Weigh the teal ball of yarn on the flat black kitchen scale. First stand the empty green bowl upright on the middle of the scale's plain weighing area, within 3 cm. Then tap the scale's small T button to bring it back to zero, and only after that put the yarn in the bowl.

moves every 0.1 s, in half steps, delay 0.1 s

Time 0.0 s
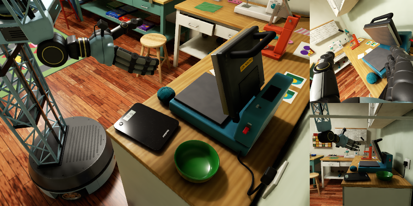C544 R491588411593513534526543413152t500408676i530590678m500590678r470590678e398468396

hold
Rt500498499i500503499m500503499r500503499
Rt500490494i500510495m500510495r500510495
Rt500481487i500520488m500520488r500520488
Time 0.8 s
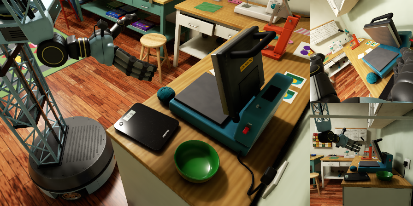C544 R491588411593513534526543413152t500384658i530616662m500616662r470616662e398468396

hold
R500500500i500500499m500500499r500500499
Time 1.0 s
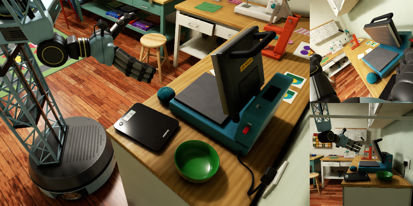C544 R491588411593513534526543413152t500381656i530618660m500618660r470618660e398468396

R503504492500502504500t500504504i500496502m500496502r500496502
R508510483498506510500t500507507i500492505m500492505r500492505
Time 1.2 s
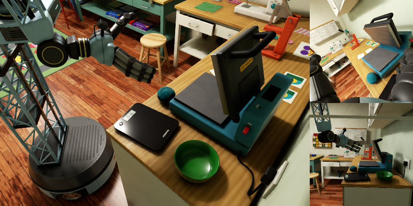C544 R491589410593514533525543413152t500381656i530616661m500616661r470616661e398468396

R515518470495510515500t500511509i500490506m500490506r500490506
R523526456493516520500t500505504i500498501m500498501r500498501
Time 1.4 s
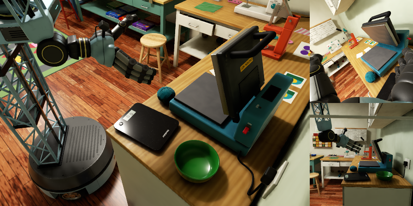C544 R492590407593519530520543412152t500386661i530611664m500611664r470611664e399467397

R527530445492518527500t500507504i500497501m500497501r500497501
R531532439492520532500t500500501i500498501m500498501r500498501
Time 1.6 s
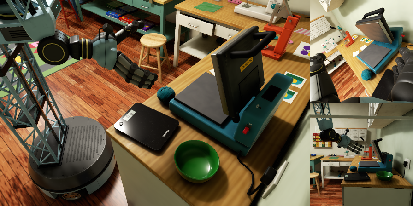C544 R495594402593527524511542410152t500389663i530610665m500610665r470610665e400465400

R533534438490522533500t500503502i500495504m500495504r500495504
R532536437490524533500t500502502
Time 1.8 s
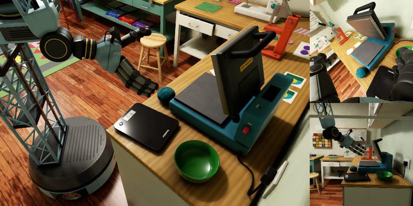C544 R498598395591538517500540408152t500390664i530608666m500608666r470608666e402463404

R532538437490524533500t500504503i500496503m500496503r500496503
R534536438491522534500t500508505
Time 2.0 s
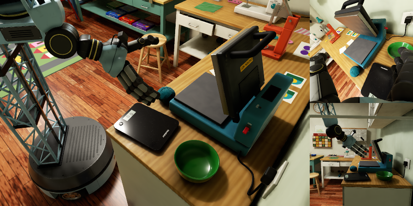C544 R500601390588546511491538408152t500391665i530606668m500606668r470606668e403462405

R534536438489522535500t500519510i500491504m500491504r500491504
R534536436488524533500t500501501i500499501m500499501r500499501e532500524
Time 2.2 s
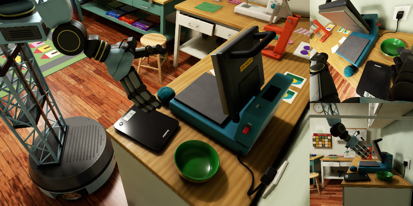C544 R505606382581558501478532408152t500398669i530603670m500603670r470603670e407462410

R533538438488524533500t500503501i500498501m500498501r500498501e536508519
R534538436490522533500t500492495i500504498m500504498r500504498e544514516
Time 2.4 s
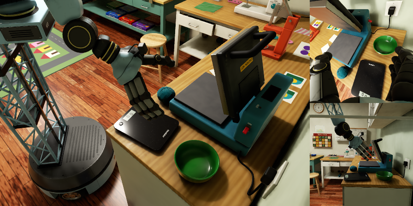C544 R507609377576565495470528409152t500401671i530601671m500601671r470601671e409462410

R536538437491522534500t500494497i500502499m500502499r500502499e553520517
R537540439491522534500e556526515
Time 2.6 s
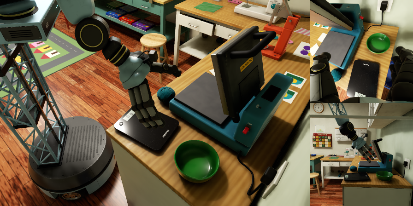C544 R510613370568573488461522411152t500398669i530603670m500603670r470603670e413464411

R536542441490522533500e563532515
R535546444489522531500
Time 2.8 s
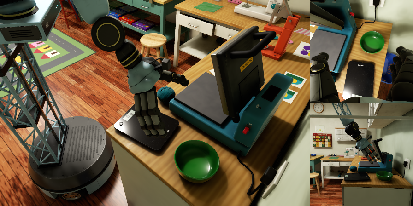C544 R514619362555581480450512414152t500394667i530604669m500604669r470604669e420468412

R538554447489518526500
R541564448491514521500
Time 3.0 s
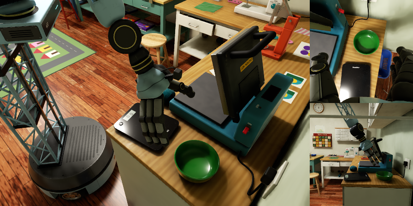C544 R518624357546585474444505417152t500393667i530604669m500604669r470604669e427473411

R539572453
R536572461498504505500
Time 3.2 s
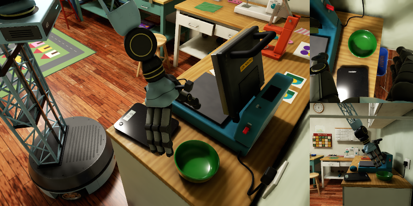C544 R521629353541587471441501419152t500393667i530604669m500604669r470604669e430477410

R526558474
R520540485
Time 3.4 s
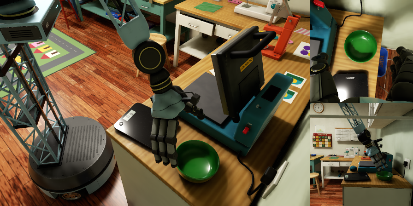C544 R524636349540587471441500419152t500393667i530604669m500604669r470604669e435484407

R510520493
hold
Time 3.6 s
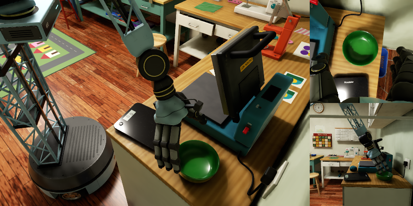C544 R526640348540587471441500419152t500393667i530604669m500604669r470604669e438489405

hold
hold
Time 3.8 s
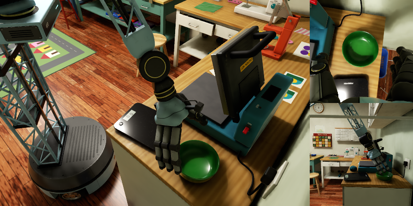C544 R526640348540587471441500419152t500393667i530604669m500604669r470604669e438489405

R504510498t500506504i500498502m500498502r500498502
R510522493t500509505i500494504m500494504r500494504
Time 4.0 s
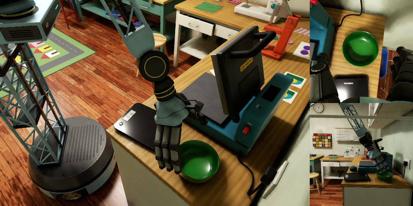C544 R526640348540587470441500419152t500394668i530604670m500604670r470604670e439490406

R518536490t500512507i500491506m500491506r500491506
R521544487t500512506i500489507m500489507r500489507
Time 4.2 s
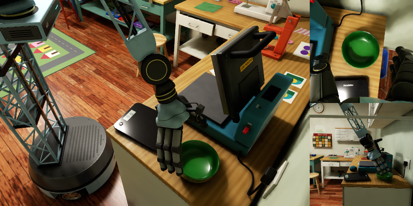C544 R528644347540587471441500419152t500400672i530599673m500599673r470599673e441493404

R521548487t500509504i500489505m500489505r500489505
R521546487t500508502i500489503m500489503r500489503e529544496
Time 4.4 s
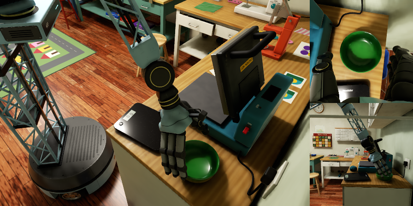C544 R530649345540587471441500420152t500407675i530593677m500593677r470593677e443498403

R519538490t500505501i500489501m500489501r500489501e525538498
R514528492t500502501i500490501m500490501r500490501e519530499
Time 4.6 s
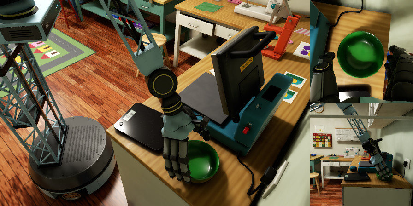C544 R532652344540587471441500419152t500410676i530587678m500587678r470587678e444500402

R507514497t500498500i500490500m500490500r500490500e510514502
R502504499t500501500i500490500m500490500r500490500e506506504
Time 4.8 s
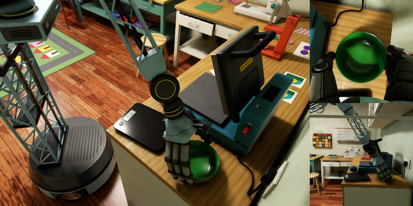C544 R533655343540587471441500420146t500410676i530579678m500580678r470579678e446504402

Rt500504500i500489500m500501500r500489500
Rt500505500i500495500m500504500r500495500
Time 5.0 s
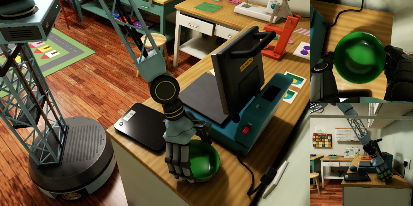C544 R533655344540587471441500419142t500411676i530573678m500577678r470573678e447504402

Rt500499500i500501500r500495500
Rt500504501i500498500m500496500r500499500
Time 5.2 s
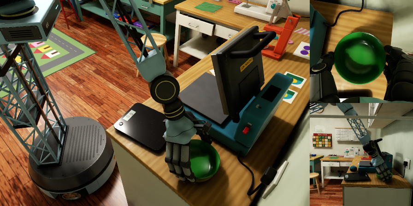C544 R533655344540587470441500419146t500411675i530573678m500580678r470571678e447504402

Rt500510503i500494501m500492501r500496501
R500498500t500517504i500491501m500489501r500494501
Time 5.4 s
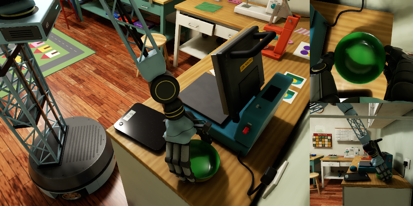C544 R533655344540587470441500419141t500412676i530573678m500577678r470571678e447504402

Rt500516504r500492501
Rt500517503i500489501m500489501r500490501
Rm500489502r500489501
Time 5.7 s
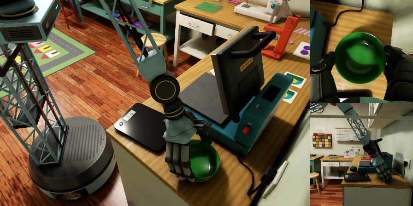C544 R533655344540587470441500420139t500414676i530572678m500577678r470571678e447504402

hold
R500490500t500516504r500490501
R500478500
